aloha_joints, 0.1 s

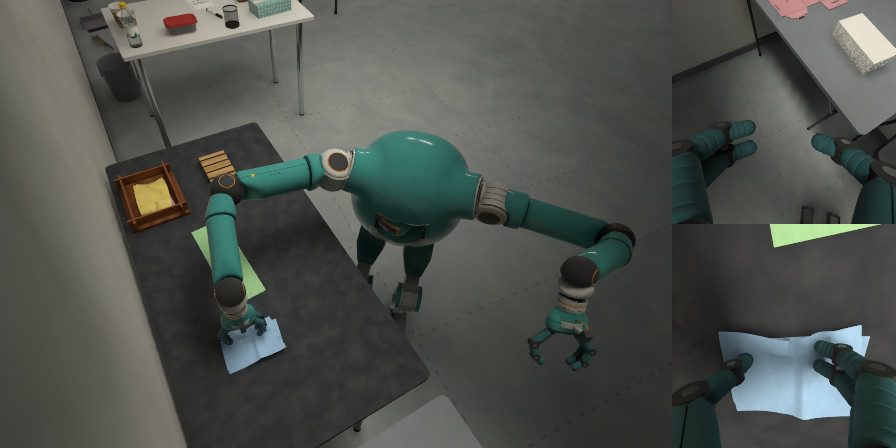R joints 109 82 -80 88 -82 80 79, 574 -356 17, 1 2 -100, -66 75 1, 66, tips 0 -43 145, 12 41 146, -12 40 146. L joints 21 95 37 122 -101 88 -41, 498 422 189, 57 12 -82, 20 -98 0, 56, tips 0 37 134, 12 -36 136, -12 -36 136. Torso joints 319. Base. Camera 987 -22 1136, -61 -13 -78, -27 96 4
[0.363, 1.658, 0.654, 2.123, -1.765, 1.530, -0.715, 0.44, 0.000, 0.037, 0.134, 0.012, -0.036, 0.136, -0.012, -0.036, 0.136, 1.898, 1.431, -1.398, 1.533, -1.424, 1.402, 1.378, 0.52, 0.000, -0.043, 0.145, 0.012, 0.041, 0.146, -0.012, 0.040, 0.146, 0.319, 0.000, 0.000, 0.000]

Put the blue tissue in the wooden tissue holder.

[0.363, 1.659, 0.653, 2.123, -1.765, 1.530, -0.715, 0.44, 0.000, 0.038, 0.134, 0.012, -0.036, 0.135, -0.012, -0.036, 0.136, 1.898, 1.431, -1.399, 1.533, -1.424, 1.401, 1.378, 0.62, 0.000, -0.050, 0.145, 0.012, 0.049, 0.146, -0.012, 0.047, 0.146, 0.319, 0.000, 0.000, 0.000]
